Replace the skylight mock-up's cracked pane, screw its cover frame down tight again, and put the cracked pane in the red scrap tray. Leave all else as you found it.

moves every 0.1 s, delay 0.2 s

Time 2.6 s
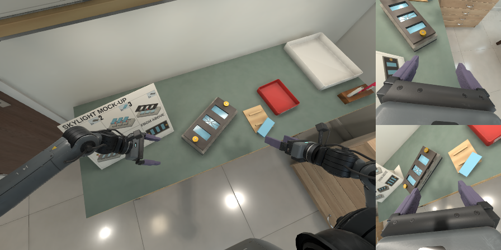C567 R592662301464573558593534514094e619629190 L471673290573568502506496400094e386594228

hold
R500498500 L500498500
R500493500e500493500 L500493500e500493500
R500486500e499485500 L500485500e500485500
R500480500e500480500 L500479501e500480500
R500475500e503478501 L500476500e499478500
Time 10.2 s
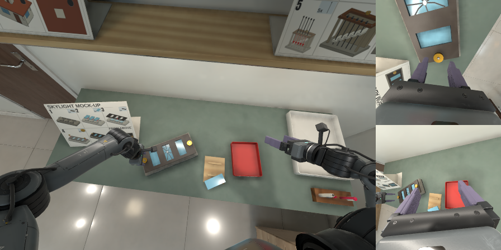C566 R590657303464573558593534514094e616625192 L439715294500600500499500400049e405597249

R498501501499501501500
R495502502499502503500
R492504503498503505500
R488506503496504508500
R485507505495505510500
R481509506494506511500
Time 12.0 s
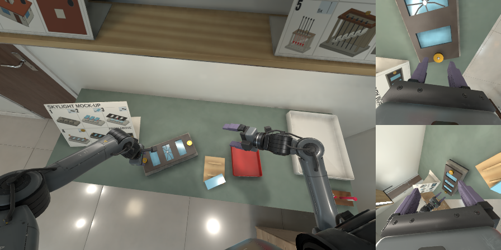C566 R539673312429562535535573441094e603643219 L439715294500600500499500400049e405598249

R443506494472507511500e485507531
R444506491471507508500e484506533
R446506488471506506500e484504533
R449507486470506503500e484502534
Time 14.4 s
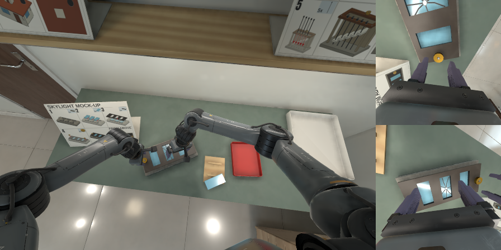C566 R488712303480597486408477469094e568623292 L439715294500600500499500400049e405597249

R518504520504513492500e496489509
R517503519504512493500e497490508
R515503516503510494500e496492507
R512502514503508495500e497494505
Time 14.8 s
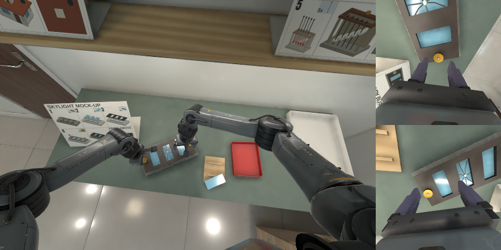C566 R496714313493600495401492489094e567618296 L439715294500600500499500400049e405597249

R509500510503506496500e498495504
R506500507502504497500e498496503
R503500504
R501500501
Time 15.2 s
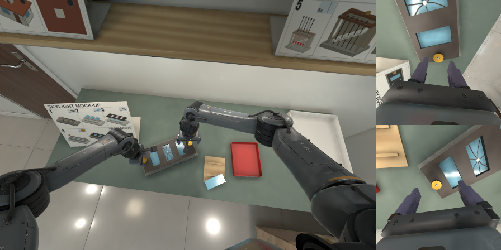C566 R501715318499600500400499500094e566616298 L439715294500600500499500400049e405597249

hold
hold
R500501500500500500460 L500501500500500500497
R500508500500500500460 L500508500
R500516500500500500460 L500516499
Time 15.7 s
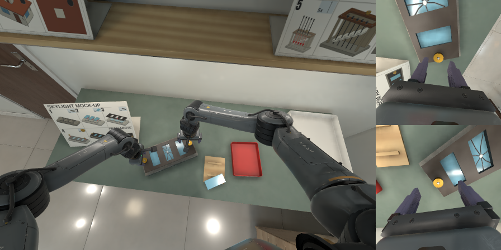C566 R502715319500600500400500501094e566616298 L439715294500600500499500400049e405597249

R501521500500500500460 L500521498
R500522500500500500473 L500522499
R500518500 L500518501
R500511500 L500512501
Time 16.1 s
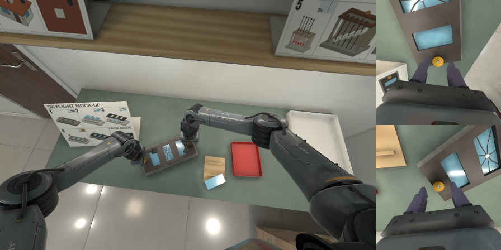C566 R502724319500600500400500501046e563619296 L439724294500600499499499400046e410603249

R500505500 L501505500
hold
hold
R500500500500500500473 L499500500500500500472
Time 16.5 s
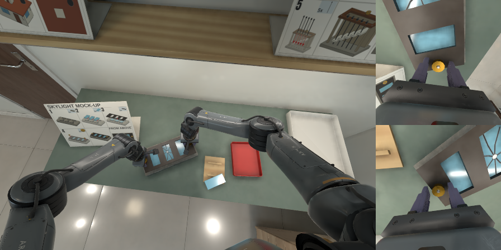C566 R502727319500600500400500501046e561620295 L439727294500600500499500400046e411605249

hold
R500501500
L500501500
hold
hold
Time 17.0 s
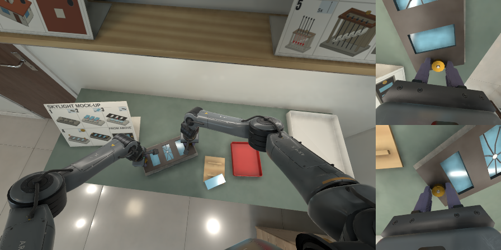C566 R502727319500600500400500501027e561620295 L439727294500600500499500400027e411605249

hold
hold
R500500500500477500500 L501500500500477500500
R500500500500454500500 L501500500500454500500
R500500500500447500500e494485510 L501500500500447500500
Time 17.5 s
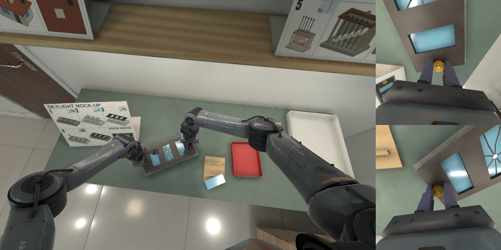C566 R502727319500600500401500486027e561619295 L439727294500600500514500401027e411606248

R500500500500446500500 L501500500500446500500
R501500500500446500500 L500500500500446500500
R501500500500446500500 L500500500500446500500
R501500500500446500500e492484509 L500500501500446500500
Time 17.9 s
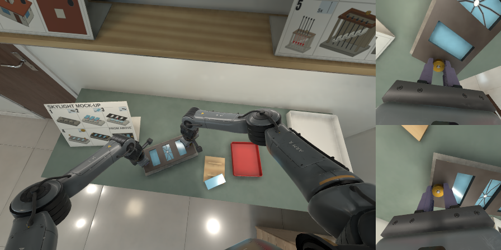C566 R502727319500600500443500418027e558614299 L439727294500600500582500443027e410612243

R501500500500446500500 L500500501500446500500
R501500500500446500500 L500500501500446500500
R501500501500446500500 L500500501500446500500
R501500501500446500500 L499500501500446500500
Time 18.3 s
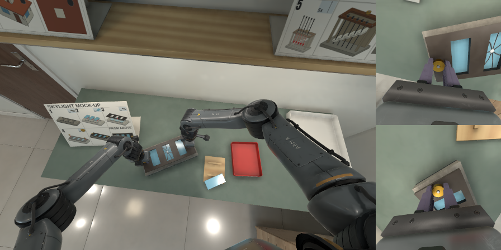C566 R502727319500600500523500403027e554607303 L439727294500600500597500522027e410618238

R501500501500446500500 L499500501500446500500
R501500501500446500500e496494502 L499500501500446500500
R501500501500446500500e501500500 L499500500500447500500
R501500502500447500500e503501499 L499500500500447500500
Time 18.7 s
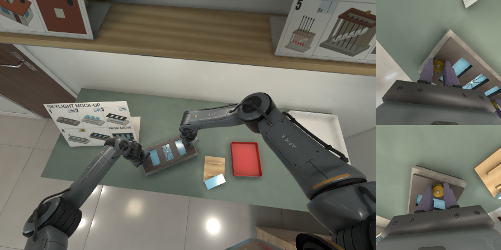C566 R502727319500600500588500453027e551603304 L440727294500600500548500588027e412624233

R501500502500447500500e501501500 L499500500500446500500
R501500502500446500500e501500500 L499500500500446500500
R500500502500446500500e502501499 L499500500500446500500
R500500502500446500500e502501499 L499500499500446500500
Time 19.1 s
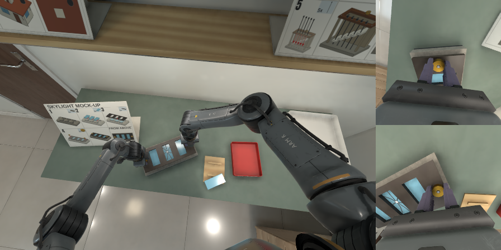C566 R502727319500600500594500533027e551603304 L440727294500600500468500595027e415629228

R500500502500446500500e500499500 L499500499500447500500
R500500501500446500500e499498501 L499500499500447500500
R500500501500447500500e500499500 L499500499500446500500
R500500501500447500500e502501499 L499500499500446500500
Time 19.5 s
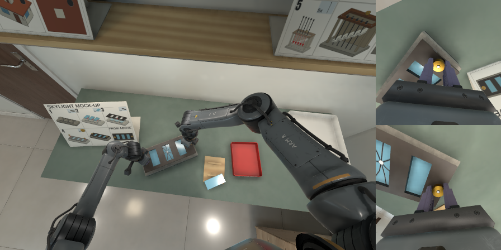C566 R502727319500600500538500593027e551603304 L439727294500600500408500540027e420635223

R499500501500446500500e501501499 L499500499500447500500
R499500501500446500500e501500500 L500500499500447500500
R499500500500449500512e498497501 L500500499500450500512
R499500500500466500500 L500500499500466500500
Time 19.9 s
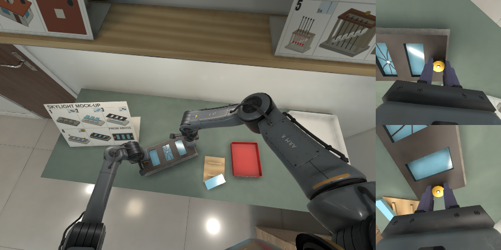C566 R502727319500600500457500590027e551603304 L439727294500600500409500459027e427641217

R500500500500485500500 L500500499500485500500
hold
R499500499500505500500 L500500499500505500500
R498500499500525500500 L501500500500526499500
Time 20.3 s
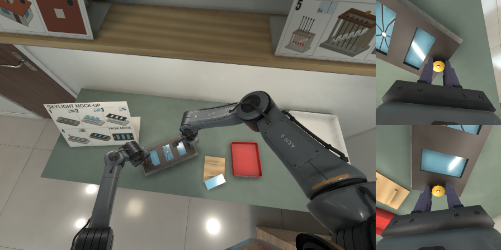C566 R502727319500600500431500572039e550602305 L439727294500600500427500432034e431643215

R500500500500545500500 L502500501500546499500
R501500501500553500500 L500500501500553500500
R500500500500554500500 L500500500500554500500
R500500499500554500500 L500500500500554500500
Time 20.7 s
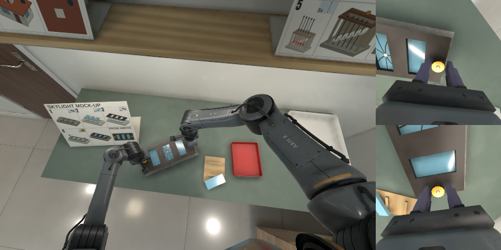C566 R502727319500600500482500598039e554606303 L439727294500600500401500484039e425639219

R500500500500554500500 L500499500500554500500
R500500500500554500500 L500500500500553500500
R500500500500554500500 L500500500499553500500
R500500500500553500500 L500500500499554500500
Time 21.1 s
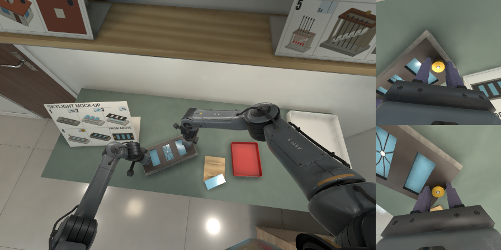C566 R502727319500600500561500579039e558612300 L439727294500600501422499563039e418633224

R500500500500553500500 L500500500500554500500
R500500500500554500500 L500500500500553500500
R500501500500554500500 L501499500500554499500
R500500501500554500500 L500499500500554500500
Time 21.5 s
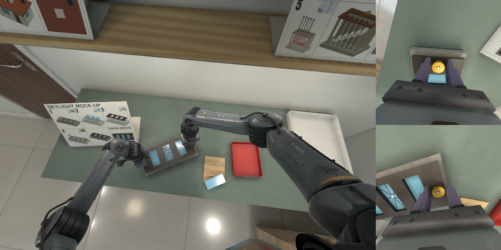C566 R502727319500600500600500508039e561618296 L439727294500600500494500600039e414628230

R500500499500554500500 L499500500500553500500
R500500500500554499500 L500500500500554500500
R500500500500553499500 L501500500500554500500
R499500500500553500500 L500500500500554500500
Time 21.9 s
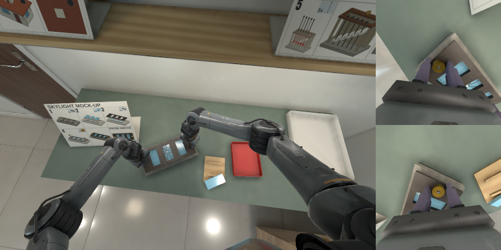C566 R502727319500600500572500431039e563624291 L439727294500600500570500571039e411622234

R500501500500554500500 L501500500500554500500
R500500500500554500500 L500500500500553500500
R499500499500554500500 L500499501500553500500
R500500500501554500500 L500499500500554500500
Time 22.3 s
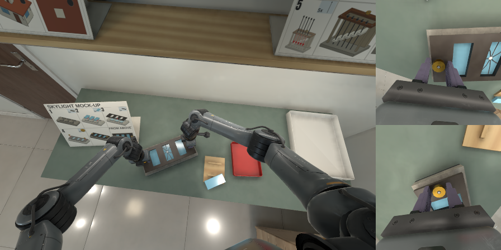C566 R502727319500600500497500400039e564630286 L439727294500600500600500495039e410616239

R500500500501553500500 L500500500500554500500
R500500500500553500500 L500500500500554500500
R500501500500554500500 L500500500500554500500
R500501500500554500500 L500500500500554500500
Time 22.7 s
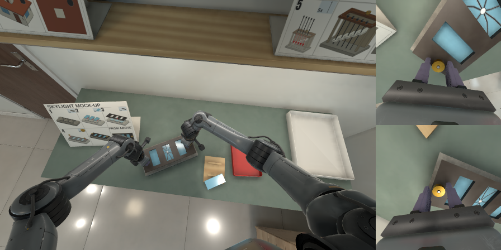C566 R502726319500600500424500435039e564636278 L439727294500600500563500423039e410610244

R500500499500550500479 L500500500499550500479
R500500500500532500500 L500499500499532500500
R500500500500512500500 L500499500500512500500
L500500500500503500500
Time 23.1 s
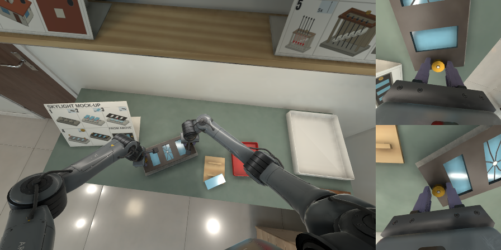C566 R502727319500600500400500499039e562640270 L439727294500600500499500400032e411605249

R499500500500500500500
hold
hold
hold
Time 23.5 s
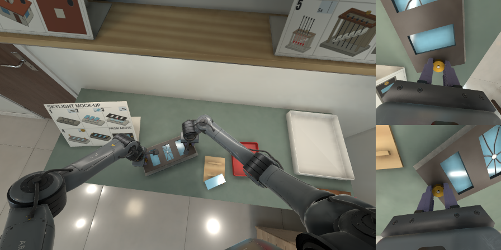C566 R502727319500600500400500501027e562641269 L439727294500600500496500400027e411604249

hold
R500500500500477500500 L500500500500476500500
R500500500500454500500e504487522 L500500500500453500500
R500500500500446500500 L500500500500447500500
R500500500500445500500 L500500500500446500500
R500500500500445500500 L500500500500446500500
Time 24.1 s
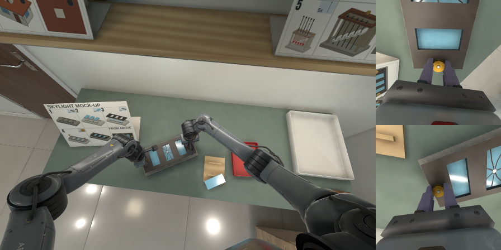C566 R502727319500600500409500457027e563636277 L439727294500600500541500409027e410609246

R500500500500446500500 L500500500500446500500
R501500500500446500500 L500500500500446500500
R501500501500445500500 L500500500500446500500
R501500501500445500500 L500500500500446500500
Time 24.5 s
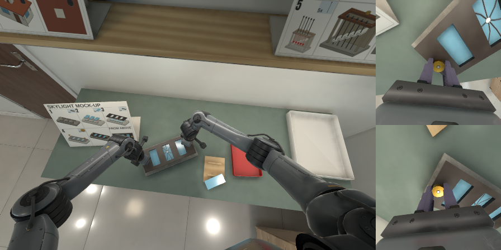C566 R502727319500600500471500404027e564631284 L439727294500600500595500470027e410615240

R501500501500446500500 L499500500500446500500
R501500501500446500500 L499500500500446500500
R501500501500446500500 L499500500500446500500
R501500501500446500500 L499500500500446500500
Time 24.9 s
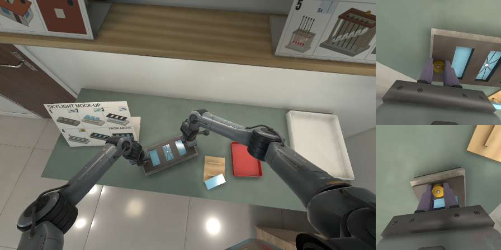C566 R502727319500600500552500415027e563625290 L439727294500600500586500550027e411621235

R501500501500446500500 L499500500500446500500
R500500501500446500500 L499500500500446500500
R500500501500446500500 L499500500500446500500
R500500501500446500500 L499500500500446500500
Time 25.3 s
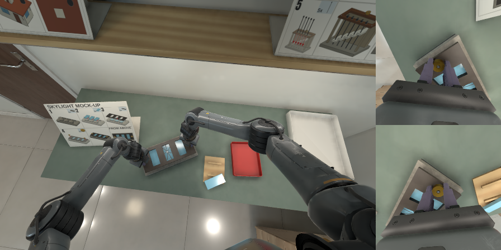C566 R502727319500600500598500482027e561620295 L439727294500600500520500598027e413626230

R500500501500446501500 L499500500500446500500
R500500501500446501500 L499500500500446500500
R500500501500445500500 L499500500500446500500
R500500501500446500500 L499500499500447500500
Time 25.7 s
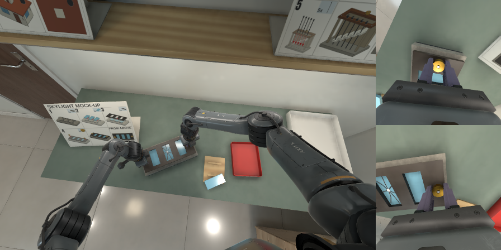C566 R502727319500600500580500560027e559614299 L439727294500600500441500580027e417632225

R500500501500446500500 L499500499500446500500
R500500501500446500500 L499500499500446500500
R500500501500446500500e489483507 L499500500500446500500
R500500501500445500500 L500500500500446500500
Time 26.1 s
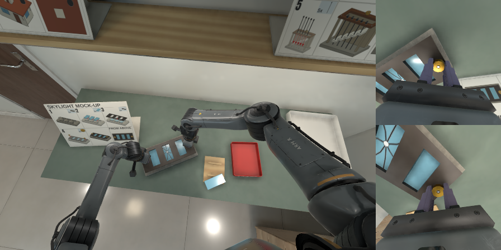C566 R502726319500600500509500600027e555608302 L439726294500600500400500510027e423638220

R500500500500449500512 L500500499500450500512
R500500500500466500500 L500500499500467500500
R500500500500484500500 L500501499500485500500
R500500500500496500500
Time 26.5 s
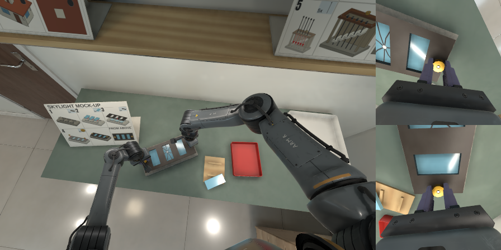C566 R502727319500600500436500577027e550602304 L439727294500600500422500438027e431643215

R500500500500505500500 L501499502501505499500
R500500500500525500500 L501499502500526500500e487493509
R499500500500545500500 L500499501500545500500
R500500501500553500500 L499499501500553500500
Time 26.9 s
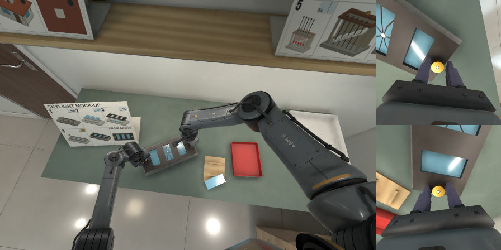C566 R502726319500600500437500578039e552603304 L439727293500600500421500439039e429642216

R500500500500554500500 L500500500500554500500
R500500499500554500500 L500501499499554500500
R499500500500554500500 L500500500499554500500
R500501501500554500500 L500499500500554500500
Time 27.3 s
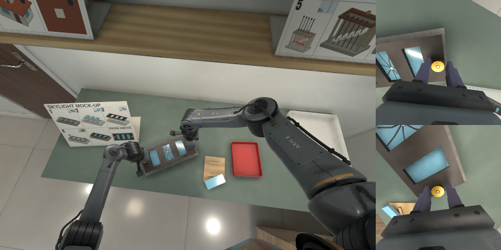C566 R502726319500600500513500599039e557609302 L439727294500600500401500515039e421636222

R501501500500553500500 L500500500500553499500
R500500499500553500500 L500500500500553499500
R500500500500554499500 L500500500500554500500
R500500500500554500500 L500500500500554500500
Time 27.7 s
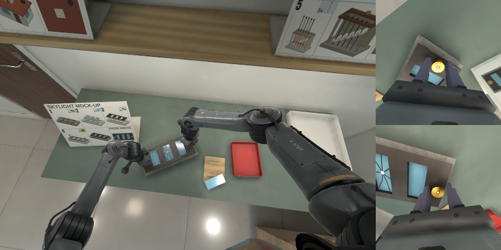C566 R502726319500600500582500557039e560615298 L439727294500600500445500583039e415630227

R500500499500554500500 L500500500500554500500
R500500500500554500500 L500500500500554500500
R499500500500554500500 L500499500500554500500
R500500500500553500500 L500499500500553500500
